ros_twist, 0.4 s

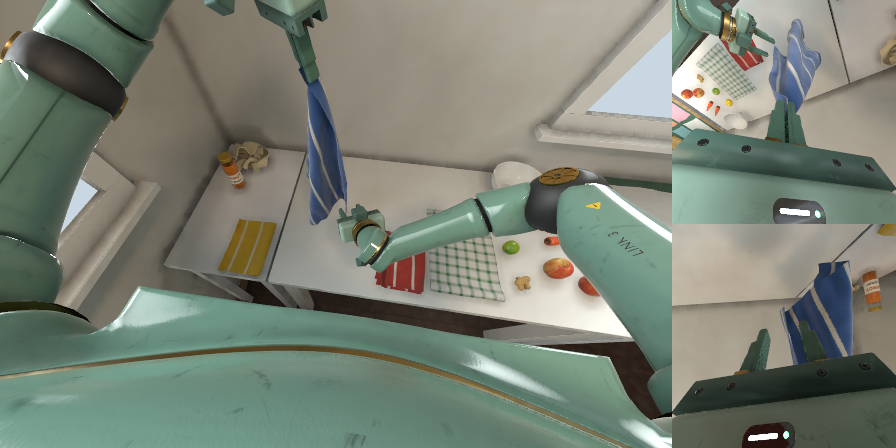R 454 19 204, 78 34 -52, -41 91 -2, 41. L 491 110 551, 13 -21 -97, 71 70 -6, 2. Base. Head 8 60. Camera 94 10 746, 50 7 -87, 14 -99 0

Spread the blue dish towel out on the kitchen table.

right_twist: {linear: {x: 0.042, y: 0.028, z: -0.037}, angular: {x: 0.00, y: 0.00, z: 0.02}}
right_gripper: {position: 0.024}
left_twist: {linear: {x: 0.000, y: 0.000, z: 0.000}, angular: {x: 0.00, y: 0.00, z: 0.00}}
left_gripper: {position: 0.000}
cmd_vel: {linear: {x: 0.000, y: 0.000}, angular: {z: 0.000}}
head: {pan: 0.00, tilt: 0.00}
